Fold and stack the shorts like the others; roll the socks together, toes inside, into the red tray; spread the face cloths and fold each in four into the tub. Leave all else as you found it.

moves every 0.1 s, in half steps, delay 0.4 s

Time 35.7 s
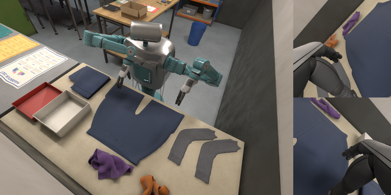C552 R472680426500600500446500416096t515488623i521606624m504606625e416624468 L565663385500600500554500584096t515512623i521394624m504394625e630661427

hold
B500500504
B501501514
B502503527
B503504540
B504505552
B504506561
B505506567
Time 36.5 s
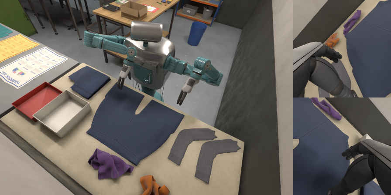C552 R475680425500600500449500414096t515488623i521606624m504606625e417624466 L569662386500600500552500586096t515512623i521394624m504394625e631661429

B505507572
B505507574
B505507572
B504506568
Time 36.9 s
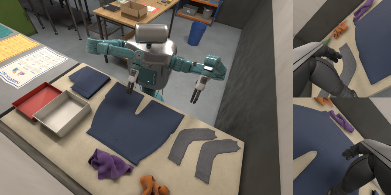C552 R492680415500600500464500407096t515488623i521606624m504606625e427624448 L591663392500600500537500593096t515512623i521394624m504394625e644661443

B504506562
B504505554
B503504544
B502503531
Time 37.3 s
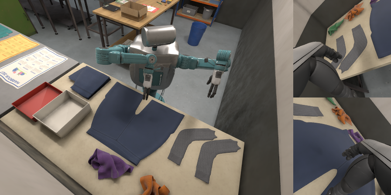C552 R519680405500600500488500401096t515488623i521606624m504606625e450624419 L621663408500600500513500599096t515512623i521394624m504394625e661661474

B501502518
hold
hold
hold
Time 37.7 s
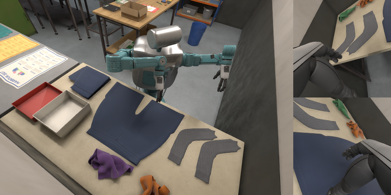C552 R534680404500600500501500400096t515488623i521606624m504606625e463624409 L635663420500600500500500600096t515512623i521394624m504394625e665661488

hold
hold
hold
R501502499504502498500
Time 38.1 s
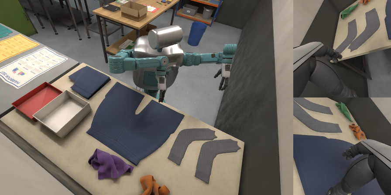C552 R536680404500600500503500400096t515488623i521606624m504606625e466624407 L636662422500600500498500600096t515512623i521394624m504394625e666661492

R506504500510504495500
R510506498516508491500
R513508498523512486500e487516494
R517510496531518480500e484518494
R522510493540522474500e480524493
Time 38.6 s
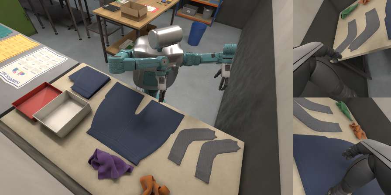C552 R537681404501600502502502400096t515488623i521606624m504606625e466624406 L636663422500600500498500600096t515512623i521394624m504394625e666661492

R529506488546528469500e478536489
R534500480552534463500e475540489
R538492469557538457500e468544491
R538482454561544450500e467548492
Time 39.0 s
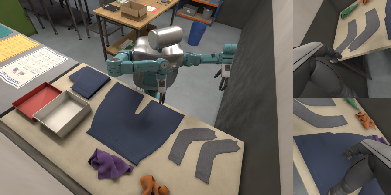C552 R540682404514597521493522403096t515488623i521606624m504606625e464628405 L636662421500600500498500600096t515512623i521394624m504394625e666661492

R534474434565554445500e463556494
R527468406567560439500e461562495
R517460379568566435500e463564499
R503450355567568428500e466562502
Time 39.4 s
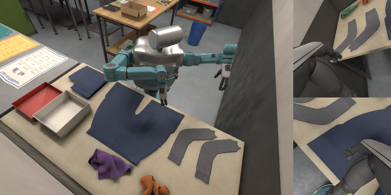C552 R549681400548574547482561423096t515488623i521606624m504606625e459636403 L636662421500600500498500600096t515512623i521394624m504394625e666661492

R485440339562568421500e473560503
R467438326555566420500e483558504
R444442316545568422500e492552503
R411460308539574425500e496550504
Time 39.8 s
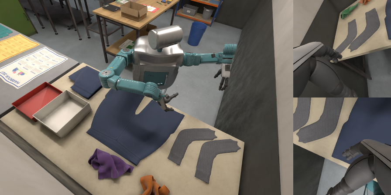C552 R556671378591517538494595470096t515488623i521606624m504606625e451648402 L636662421500600500498500600096t515512623i521394624m504394625e666661492

R372488298540584428500e498552506
R345518304541590432500e503552505
R364536342542586441500e514548502
R429528399535572454500
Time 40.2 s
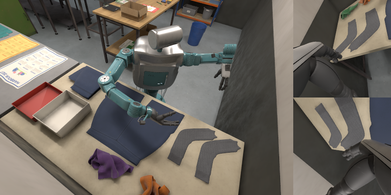C552 R543655332585452478549587498096t515488623i521606624m504606625e448663402 L636662422500600500498500600096t515512623i521394624m504394625e666661492

R500506455529554464500
R539494489527540470500
R534502501531536471500
R503532500541540469500e535526499
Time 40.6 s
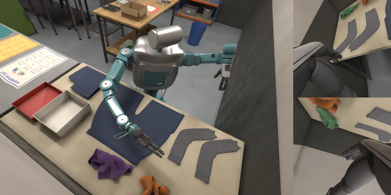C552 R515660297530441425576562481096t515488623i521606624m504606625e451672403 L636662421500600500498500600096t515512623i521394624m504394625e666661492

R469574496553542470500e527534503
R442616499566544471500e516532506
R425634509576544466500e507522507
R426630520581542460500
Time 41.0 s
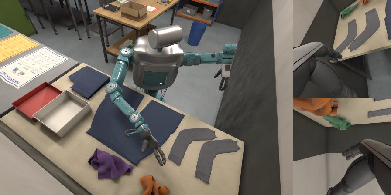C552 R518661294498454411581552472096t515488623i521606624m504606625e457675402 L636663422500600500498500600096t515512623i521394624m504394625e666661492

R441598525575538454500
R458556524565534451500e506468490
R470522519552532450500e503454487
R480500517544530451500e503452487
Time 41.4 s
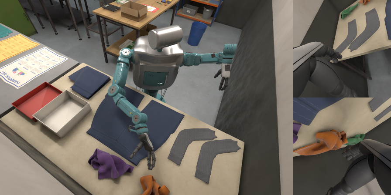C552 R504688295463506407583547470096t515488623i521606624m504606625e461681403 L636662422500600500498500600096t515512623i521394624m504394625e666661492

R488490516538526454500e504456490
R495480514534524458500e505456491
R500478516529520461500e504462493
R504478517526518464500e501468496
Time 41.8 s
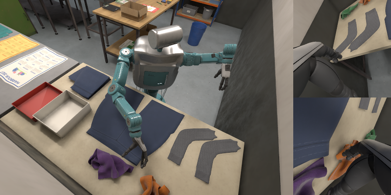C552 R495701301456559432590529466096t515488623i521606624m504606625e462676401 L636662422500600500498500600096t515512623i521394624m504394625e666661492

R502476515521514470500e501472496
R503478511518512476500e504476498
R505482510514508481500e503482497
R505486507509506487500e501488499
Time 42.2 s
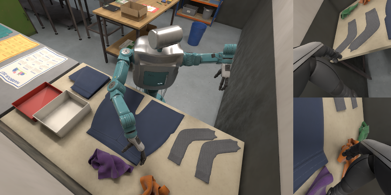C552 R495698305469584456589510456096t515488623i521606624m504606625e463668400 L636662421500600500498500600096t515512623i521394624m504394625e666661492

R502492504505504491500e500492500
Re500496500
hold
hold
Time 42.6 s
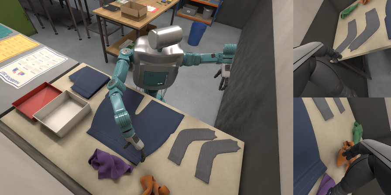C552 R496694308481593469587501450096t515488623i521606624m504606625e463662399 L636663422500600500498500600096t515512623i521394624m504394625e666661492

hold
hold
hold
hold
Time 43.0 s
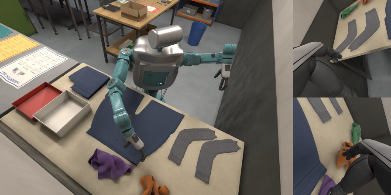C552 R496693308483594471586500449096t515488623i521606624m504606625e463662399 L636663421500600500498500600096t515512623i521394624m504394625e666661492

hold
L503502500
L504506501501502501500
L504508501502504504500e500512500
L507510501502504504500e501516499
L508512499503506505500e500514500
R500498500e501500501 L508516499503508505500e499518501
Re503498500 L508518499503508505500e497522500
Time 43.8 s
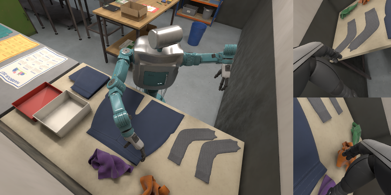C552 R496693308483594470586500449096t515488623i521606624m504606625e463662399 L637664422499600501499499600096t515512623i521394624m504394625e666662493

L508520499503510508500e497526500
L507524498503512511500e496526499
L507528495502514510500e496532496
L504530493502516510500e495532493
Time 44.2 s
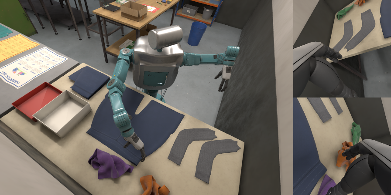C552 R496693308483594470586500449096t515488623i521606624m504606625e463662399 L638666422495600503504497600096t515512623i521394624m504394625e666665493

L501534490502518513500e495538488
L498534487501522514500e493540483
L492536485498524514500e492544479
L486536482498526514500e492542476
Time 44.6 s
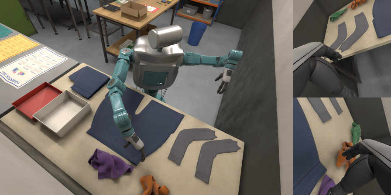C552 R496693308483594470586500449096t515488623i521606624m504606625e463662399 L640672421489599506513496599096t515512623i521394624m504394625e665670493

L480540477498528514500e491542471
L474538472495532514500e489542464
L468536469494534516500e486542458
L461534465492536515500e486540453
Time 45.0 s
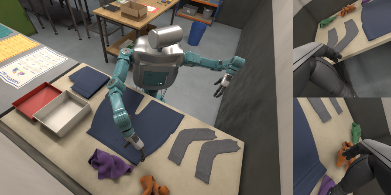C552 R496693308483594470586500449096t515488623i521606624m504606625e463662399 L638680418479597509532498595096t515512623i521394624m504394625e663681488

L452534463491538513500e484536446
L445530459489542512500e482532442
L441524458489542512500e482526436
L435520459488544511500e479522433
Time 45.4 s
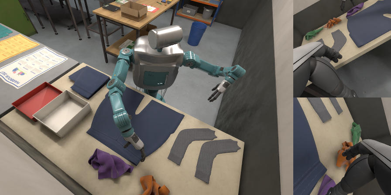C552 R496693308483594470586500449096t515488623i521606624m504606625e463662399 L632687412471595511552505586096t515512623i521394624m504394625e661688482

L431518460486544509500e478516432
L427512462483544507500e479508430
L426508463483544504500e477502429
L427506465485544502500e476494428
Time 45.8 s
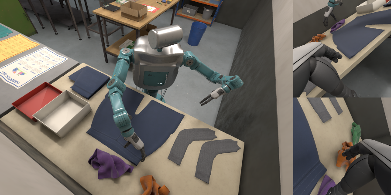C552 R496693308483594471586500449096t515488623i521606624m504606625e463662399 L618693403467593514577518562096t515512623i521394624m504394625e657695466

L427504470484544500500e476486431
L431502476486542498500e478482435
L435500477484540497500e478476438
L438500480486538495500e478472440
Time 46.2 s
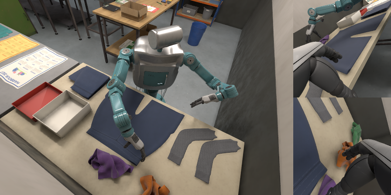C552 R496693308483594471586500449096t515488623i521606624m504606625e463662399 L604695396468594514590525535096t515512623i521394624m504394625e653696454

L444498482485538492500e478466446
L451500486487534491500e480464450
L457500488487532491500e480464456
L462502488490530491500e482464460
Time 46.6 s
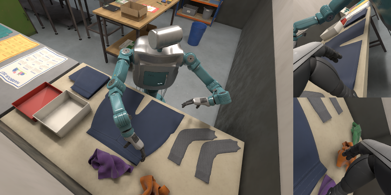C552 R496693308483594471586500449096t515488623i521606624m504606625e463662399 L589695390476596513597525499096t515512623i521394624m504394625e647690436

L470500489490526491500e484462464
L475500492490522491500e486464471
L480500493491520489500e486464474
L484500491492518491500e486466477
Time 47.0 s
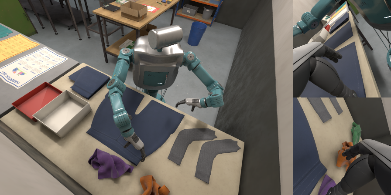C552 R496693308483594471586500449096t515488623i521606624m504606625e463662399 L579696387485599509595517473096t515512623i521394624m504394625e642682426

L488500492492516491500e489470482
L493500493494512492500e491476486
L494500495495510493500e494480489
L496502496497508495500e494484492
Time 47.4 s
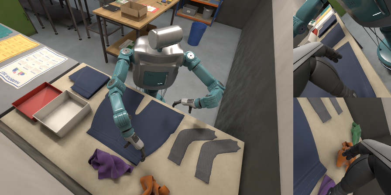C552 R496693308483594470586500449096t515488623i521606624m504606625e463662399 L575696385493600505591508459096t515512623i521394624m504394625e640677422

L497500497
L499500499499502499500
hold
hold
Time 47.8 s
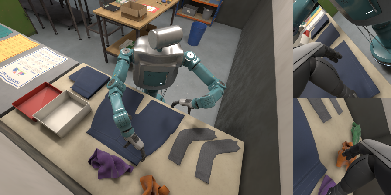C552 R496694308483594471586500449096t515488623i521606624m504606625e463662399 L574696384499600501587501450096t515512623i521394624m504394625e637670418

hold
hold
R500502500m500499500 Lm500501500
R500504500t500502501i500498501m500497500 L500504500t500498501i500502501m500503500
R500510500t500507502i500496501 L500508500t500493502i500504501
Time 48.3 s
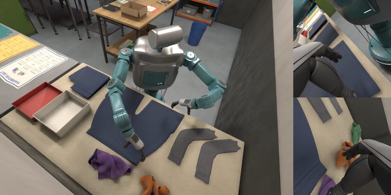C552 R496693308483594471586500449096t515488623i521606624m504606625e463662399 L574696383500600500586500449096t515512623i521394624m504394625e637670417

R500516500t500502501i500498501 L500514500t500498501i500502501
R500520500501500501500t500503501i500497501m500499500 L500516500t500497501i500503501m500501500
R500520500t500511502i500491502m500495500 L500518500t500489502i500509502m500505500
R500520500t500502500i500497500m500498500 L501518501t500498500i500503500m500502500
R500522500t500503499i500497499m500495500 L500520500t500497499i500503499m500505500
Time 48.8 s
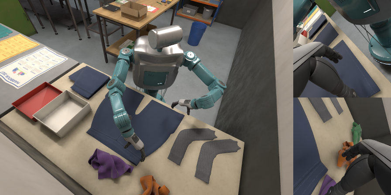C552 R496695308483594471586500449096t515492624i521602625m504604625e463663399 L574697383500600500586500449096t515508624i521398625m504396625e637671418

R500522500t500499499i500500499m500495500 L500518500t500501499i500500499m500505500
R500522500t500503499i500497499 L500518500t500497499i500503499
R500522500t500504500i500496500m500495500 L500520500t500496500i500504500m500505500
R500522500500500503500t500508501i500495501m500498500 L500520500t500492501i500505501m500502500
